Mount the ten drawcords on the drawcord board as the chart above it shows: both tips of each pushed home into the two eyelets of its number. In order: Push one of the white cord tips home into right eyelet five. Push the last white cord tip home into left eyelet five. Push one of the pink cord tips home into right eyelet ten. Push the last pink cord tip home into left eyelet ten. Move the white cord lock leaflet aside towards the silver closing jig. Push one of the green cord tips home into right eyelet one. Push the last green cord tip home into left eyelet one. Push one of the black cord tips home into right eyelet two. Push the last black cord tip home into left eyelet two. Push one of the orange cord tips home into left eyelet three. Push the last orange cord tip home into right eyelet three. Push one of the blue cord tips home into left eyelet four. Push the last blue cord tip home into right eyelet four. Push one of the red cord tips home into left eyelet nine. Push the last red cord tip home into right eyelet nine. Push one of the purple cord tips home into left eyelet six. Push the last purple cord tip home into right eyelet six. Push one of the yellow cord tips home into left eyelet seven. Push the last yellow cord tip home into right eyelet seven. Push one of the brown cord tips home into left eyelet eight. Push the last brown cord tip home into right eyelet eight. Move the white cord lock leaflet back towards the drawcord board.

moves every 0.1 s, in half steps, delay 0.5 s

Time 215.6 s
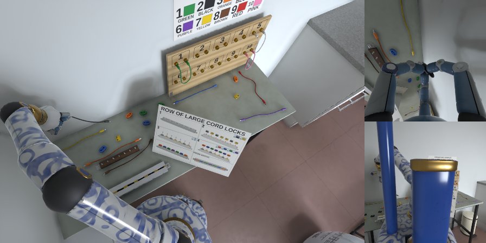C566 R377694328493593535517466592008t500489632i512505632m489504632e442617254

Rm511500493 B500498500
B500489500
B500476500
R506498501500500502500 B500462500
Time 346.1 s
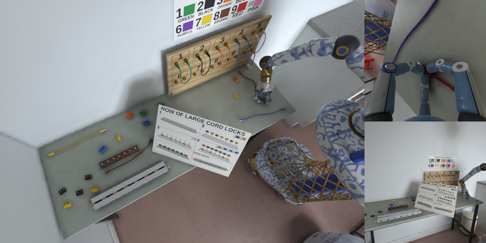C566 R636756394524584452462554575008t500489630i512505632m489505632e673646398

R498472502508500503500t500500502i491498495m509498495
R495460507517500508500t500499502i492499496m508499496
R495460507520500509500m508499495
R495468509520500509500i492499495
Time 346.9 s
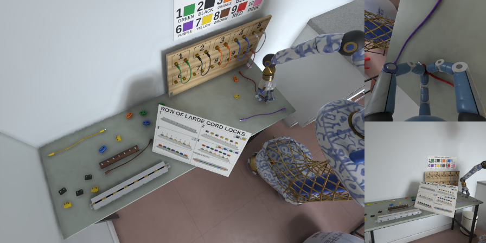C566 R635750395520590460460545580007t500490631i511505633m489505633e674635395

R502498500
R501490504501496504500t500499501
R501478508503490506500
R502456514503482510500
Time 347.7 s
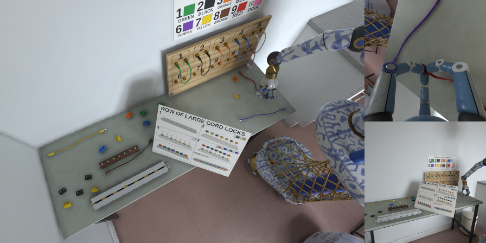C566 R635745397517593467455537581008t500489632i511505633m489505632e676629393

R502402556520428527500t500501500i490499494m510498493
R503410562526418525500t500502499i489498493m511498492
R503420564529412520500
R501434561530408514500e549466491
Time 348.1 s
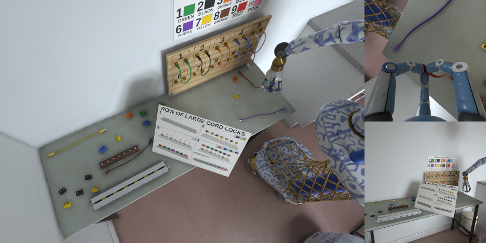C566 R635728403511597477431524568008t500488632i511505633m489505632e684615390

R501446559532406509500t500501500
R500464553529406504500
R500478544526408498500i489499493
R498488539525408492500
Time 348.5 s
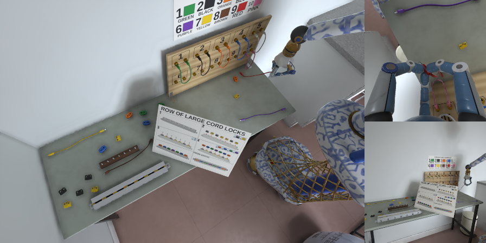C566 R635709417500600498402500519008t500489632i511505633m489505632e696603385

R499496535525408488500
R499500533526408486500
R498500531526410484500
R496500531528410482500
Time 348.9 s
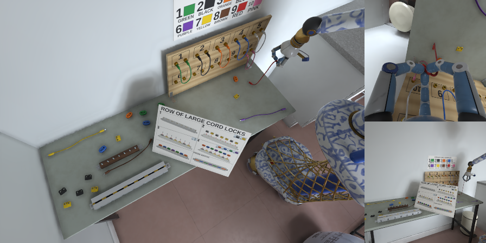C566 R634701428490598516412499452008t500489631i511505633m489505632e704599386

R496502531529412480500
R494502525527418478500
R490504516527426478500t500500501
R477506497524440482500
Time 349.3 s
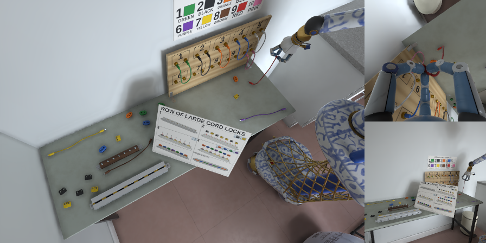C566 R634700436485596525462518409008t500489631i511505633m489505632e707600389

R466510477518456487500
R453514454515474492500
R442518438512488496500
R437520428508496499500t500498501i492500495m508499495e446510480
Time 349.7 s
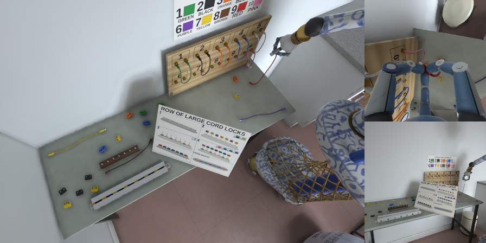C566 R632701441481592534523538410008t500489631i511505633m489505632e709602391

R434522423506500501500
R436522422506500501500
R434522421506500501500i491499495m509498494
R434522423506500501500
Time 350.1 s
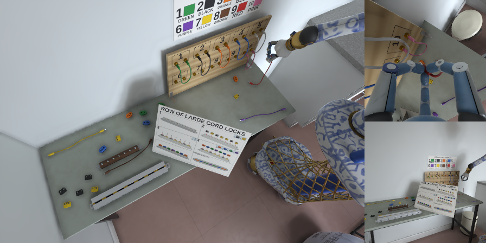C566 R623704433479589540545545423008t500489632i511505633m489505632e701603388

R437524426506500499500
R439522442508498499500
R444522466510496499500
R454522503514496496500
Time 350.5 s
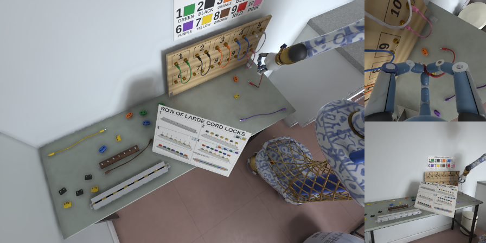C566 R609708417479587544546548425009t500487632i511505633m489506632e689606383

R461522536515494494500t500501500
R468524569519494491500
R471522591523494491500i490499494m510498493
R474522597527496488500t500502499m511497493
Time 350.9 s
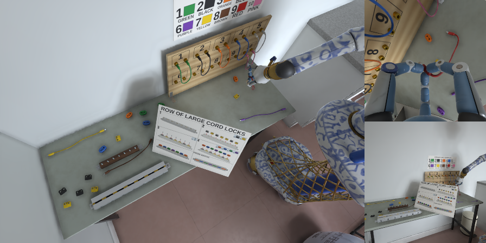C566 R596714405479585548547552429009t500487632i511505633m489505632e676613378

R472520587527498488500i489498493
R474518571525500490500e466568503
R476514554521502493500m511498493
R481510539514502496500
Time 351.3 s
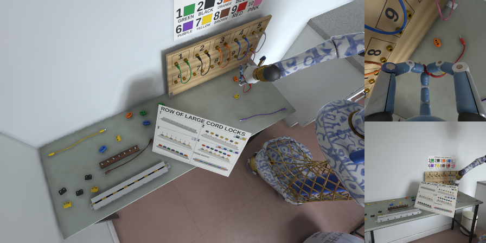C566 R589719417483579558553557438009t500488633i511505633m489506632e668623379

R485506524510502497500
R492502515t500501500i491499495m510498494
R495502509t500499500i492499495m509499494
Rm508499494
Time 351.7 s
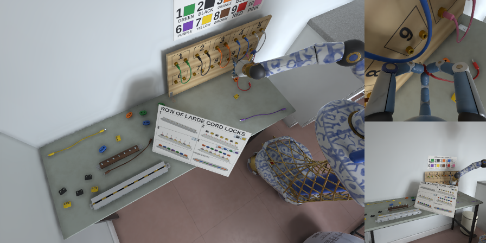C566 R583722433489570571558562447009t500488632i511505633m489506632e660638379

Rm509498494
hold
hold
hold
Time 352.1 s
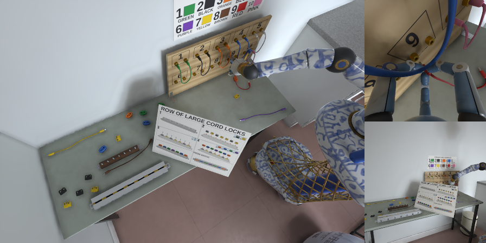C566 R581723437491567573559563449009t500488632i511506633m489506632e658643378

hold
R501498504498502500500
R499498506496502499500
R495500509496502499500
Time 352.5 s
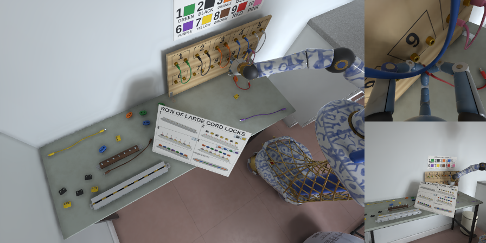C566 R581724437491567574559563450009t500487632i511505632m489506632e658643378

R494500511498502498500
R494500511
R495500509
R495498509
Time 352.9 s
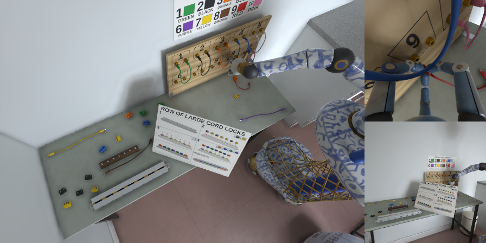C566 R581723437492568573559562448009t500487632i511505632m489506632e658644379

R496498511
R496498511500502500500t500502498i495498496m505497497
R495498509t500503498i494497496
Rt500504498i493496496m506496496
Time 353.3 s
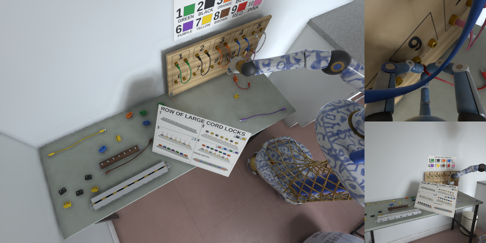C566 R580724440493569572559561447009t500487632i511505632m489506632e657647379

Ri492496495m507495495
R499500504t500502499i491495495m508495495
hold
R500500500
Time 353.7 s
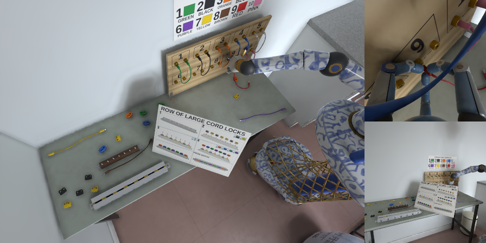C566 R579724441494569572558561446009t500489631i511506632m489507632e657650379

hold
Rm509496494
hold
hold
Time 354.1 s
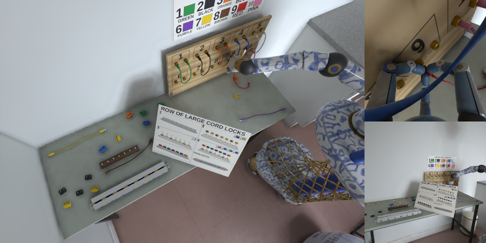C566 R579724441494569572558561446007t500491630i511506632m489506632e656650379

R499498504
R497498507
Ri491496494
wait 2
R500500502i495498497m504498497
R502500500t500499500i499500500m501500500
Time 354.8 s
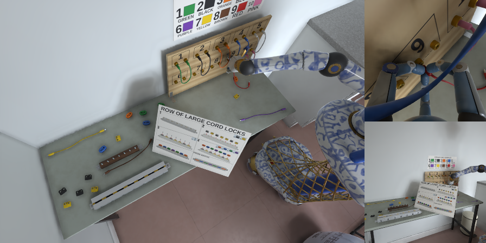C566 R579724441494569572558561446007t500491630i511505633m489506632e656650379

Ri501501500m499501500
Rt500498500i502501500m499501500
R500500500505496503500t500497500i502502500m498501500
R500502498511492508500t500497500i503502500m497502500
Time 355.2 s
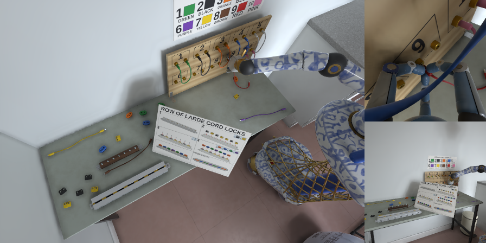C566 R579723441494569572558561446007t500491630i511505633m489506632e656650379

R503502495520488513500t500494501i505503500m496503500
R503504495527484516500t500494502i504503500
R503506493531482518500t500495502i502502500
R505506495531484516500t500497502
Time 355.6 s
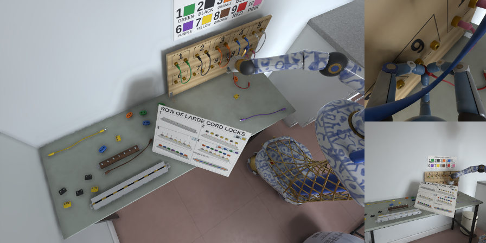C566 R579724441493569572558562447010t500490630i512506633m488507633e657649379

R503504495526488512500
R502504498518492510500
R500502498509496507500
hold
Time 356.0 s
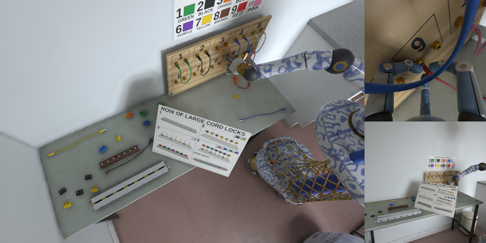C566 R579724441480555581556574463020t500483631i517509633m484509633e657642376

hold
Rt500503500i497499500m502498500
Rt500505500i496497500m504497500
Rt500505500i496497500
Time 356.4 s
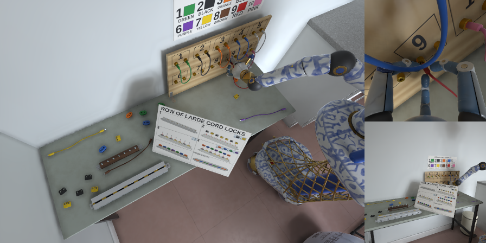C566 R579725440469540586551583480022t500481632i517510633m484510633e656642373

Rt500504500i495497500m505498500
Rt500504500i495497500m505498500
Rt500504500i495498500m505498500
Rt500501499i496498498m503498498
